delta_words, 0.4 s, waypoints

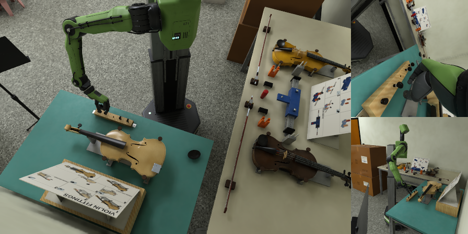R -391 1209 645, -1 84 -54, 99 -6 -13, 11, tips 15 28 124, 15 65 125, 6 44 75, -10 40 66. Base. Camera 1289, 3 89 45, 100 -3 0

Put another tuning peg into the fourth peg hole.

R right 2 down 2 away 8 tipaway 2 cw 2 tipright 1t500500500i500500500m500500500r500500500 B500500500
